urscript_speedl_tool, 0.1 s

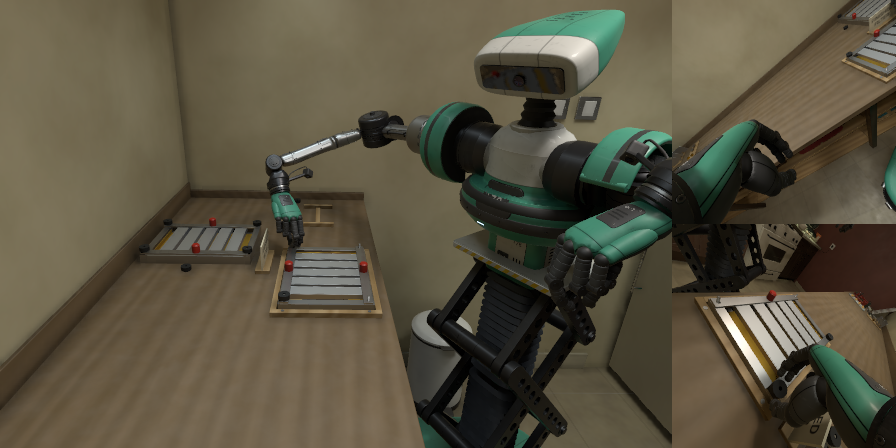R -113 520 1140, 0 100 0, 45 0 -89, 34, tips 15 22 124, 23 72 125, 6 72 126, -10 40 66, -21 39 59. L 318 288 475, 1 100 1, 100 -1 4, 16, tips 15 -31 125, 23 -61 126, 7 -62 126, -10 -40 66, -21 -39 59. Base. Camera 573, 1 38 93, 100 -3 0

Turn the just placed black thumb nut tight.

speedl(in_tool([-0.002, -0.002, 0.005, 0.01, 0.00, -1.97]), a=5) # right
rq_move(165) # right
set_thumb([0.000, 0.000, 0.000]) # right
set_index([0.000, 0.000, 0.000]) # right
set_middle([0.000, 0.000, 0.000]) # right
set_ring([0.000, 0.000, 0.000]) # right
set_little([0.000, 0.000, 0.000]) # right
speedl(in_tool([0.000, 0.000, 0.000, 0.00, 0.00, 0.00]), a=5) # left
rq_move(213) # left
set_thumb([0.000, 0.000, 0.000]) # left
set_index([0.000, 0.000, 0.000]) # left
set_middle([0.000, 0.000, 0.000]) # left
set_ring([0.000, 0.000, 0.000]) # left
set_little([0.000, 0.000, 0.000]) # left
set_base([-0.001, 0.000, -0.01])
